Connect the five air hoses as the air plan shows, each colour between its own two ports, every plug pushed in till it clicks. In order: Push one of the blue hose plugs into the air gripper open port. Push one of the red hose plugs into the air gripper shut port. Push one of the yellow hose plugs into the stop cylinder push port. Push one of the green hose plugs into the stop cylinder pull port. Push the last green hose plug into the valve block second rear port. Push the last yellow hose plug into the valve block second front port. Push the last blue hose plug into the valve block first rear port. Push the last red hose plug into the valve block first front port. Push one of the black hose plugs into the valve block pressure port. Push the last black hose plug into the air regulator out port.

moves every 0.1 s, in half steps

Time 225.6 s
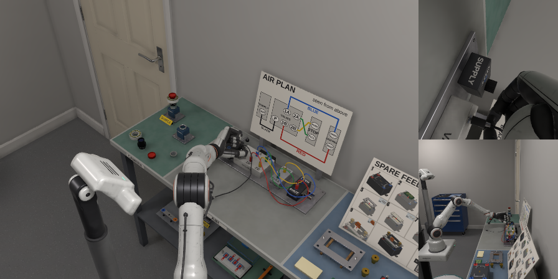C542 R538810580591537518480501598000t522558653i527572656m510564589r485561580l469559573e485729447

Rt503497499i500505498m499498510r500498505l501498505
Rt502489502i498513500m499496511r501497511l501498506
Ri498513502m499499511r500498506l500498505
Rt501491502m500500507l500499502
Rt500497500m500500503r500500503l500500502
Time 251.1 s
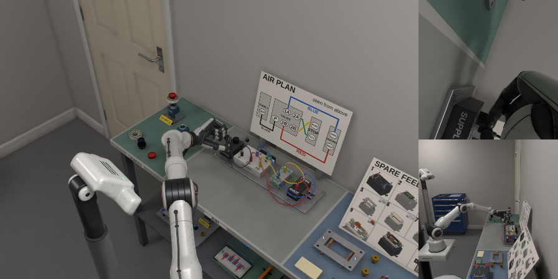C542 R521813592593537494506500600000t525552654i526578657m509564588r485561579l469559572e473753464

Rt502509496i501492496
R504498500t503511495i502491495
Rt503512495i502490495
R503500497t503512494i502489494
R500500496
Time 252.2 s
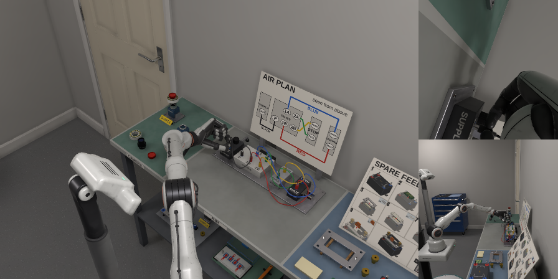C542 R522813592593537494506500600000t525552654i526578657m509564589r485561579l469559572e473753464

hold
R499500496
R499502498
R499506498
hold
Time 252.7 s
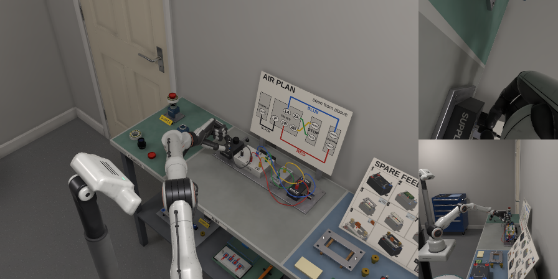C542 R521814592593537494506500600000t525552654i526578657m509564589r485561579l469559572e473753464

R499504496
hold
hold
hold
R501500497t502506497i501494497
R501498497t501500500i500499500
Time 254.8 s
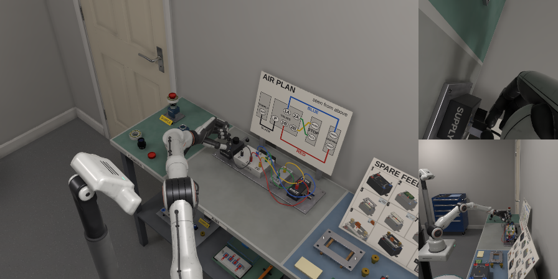C542 R523811591593537494506500600000t524552655i526580657m509562605r486557594l470555585e474751463

Rt501506497i501493496m500500497r500501496l501501497
Rt501511494i502489493m500500495r500500496l501501496
Rt501512494i502488494r500500496
R500502496t502513494i503486493m500500495r500500496l501501496
R500506494t502515493i503485492m500500496r500500496
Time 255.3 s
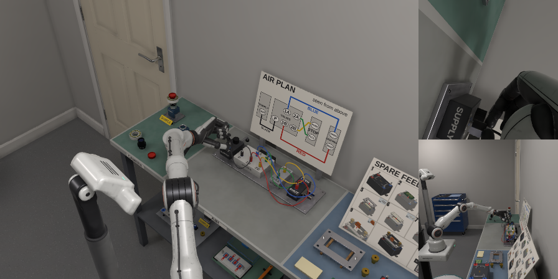C542 R523811591593537494506500600000t525554653i527578656m509562598r486557588l470557579e474751463

R500512494t502516492i503483490m500500496r500501496l501501497
R501518491t502517492i503482490m500500496r500501496l500501497
R501524491m500500496r500501496l500501497
R500526489m500500496r500501496l500501497
R500522489m500501496r500501497l500501497
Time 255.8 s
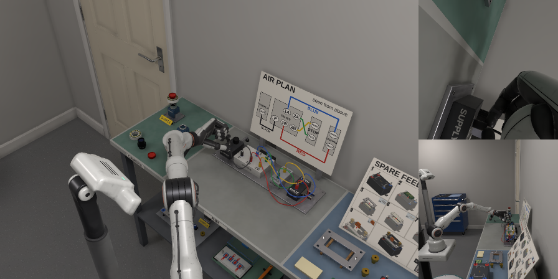C542 R522812591593537495506499600000t525555653i526578656m509562593r486558583l470558575e474751463

hold
R502514493m500502498r499502498
R503504497
R501496497
R501488497
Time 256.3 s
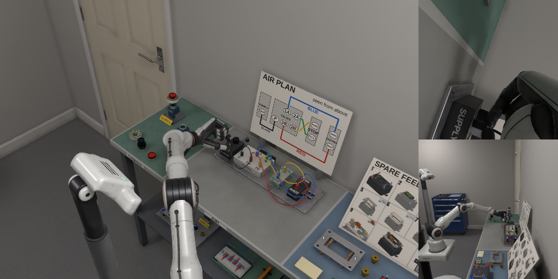C542 R522812591593538494507500600000t525555653i526578656m509564589r486560580l469559572e474751463

R501488497
hold
hold
Rr500501499
Rt500510494i502489493m500499503r500500502l501499502
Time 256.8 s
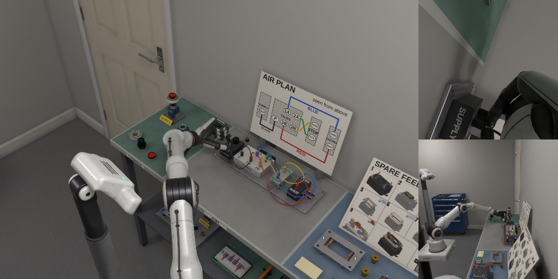C542 R523812591593537494506500600000t526555654i526577656m509564589r486560580l469559572e474751463

Rt499498499i500502498m500497510r500499505l501499505
Rt498490502i498511500m500496511r500499508l502496508
Rt498489503i498512501m500499511r500498506l501497509
Rt499491501r500499503l500499506
Rt500497499r500500503l500500504
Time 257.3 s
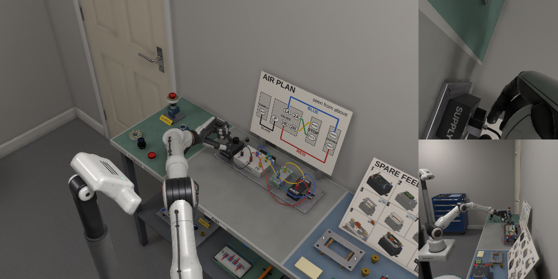C542 R523811591593537494506500600010t524544656i525589657m509561603r486558589l470555583e474751463

Rt500500499m499501502r500500503
R497496497r500500503
R484490498i500499500r500499502
R471482498r500499502
R462472498
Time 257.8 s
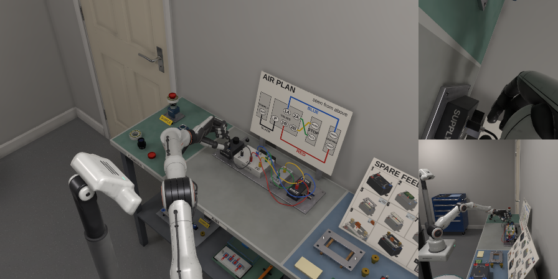C542 R519809591593537494506500600011t524544655i525590657m509562605r486558593l470555585e472751463

R458464497
R451450491r500500501
R448440482
R443436465
R444444451t500497500i500502499
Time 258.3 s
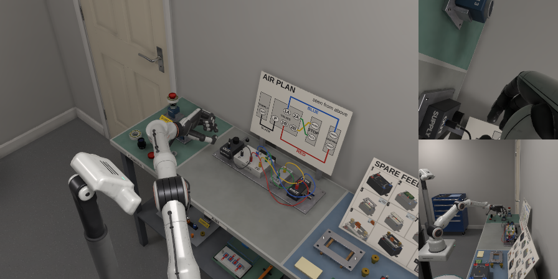C542 R506796588593537494506500600011t524544655i525590657m509562605r486557594l470555585e467745459

R442446441t499491500i499508499
R445450438t498486504i498513504
R451454442t495486511i497513510
R457460450
R468470463t499496505i499504505
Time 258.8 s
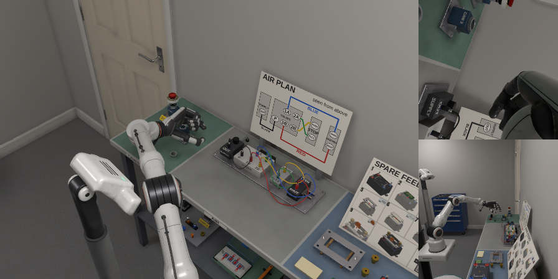C542 R491783574593537495505500600036t520527664i522606665m508562605r486557594l470555585e463732447

R479480474t501500500
R490490485
Rt501499501
hold
Rt500499501
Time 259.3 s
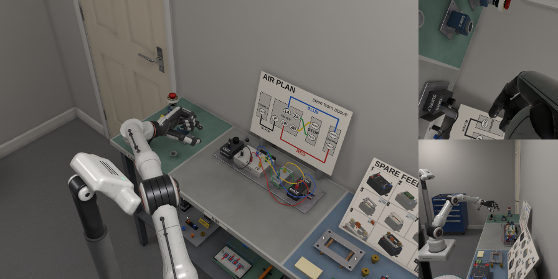C542 R488781570593537494506500600038t522526666i521608667m508562605r486557594l470555585e462730445

hold
hold
hold
hold
hold
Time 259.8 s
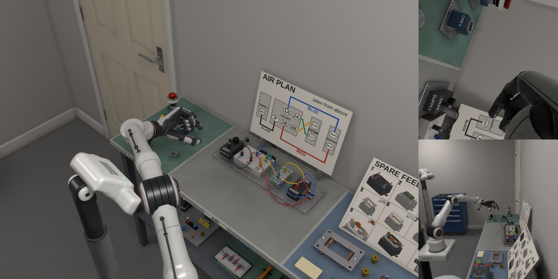C542 R488781570593537494506500600038t521526666i521608667m508562605r486557594l470555585e462730445

hold
hold
hold
hold
hold
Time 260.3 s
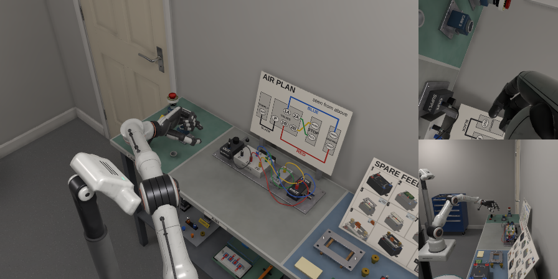C542 R488781570593537494506500600038t521526666i521608667m508562605r486557594l470555585e462730445

done
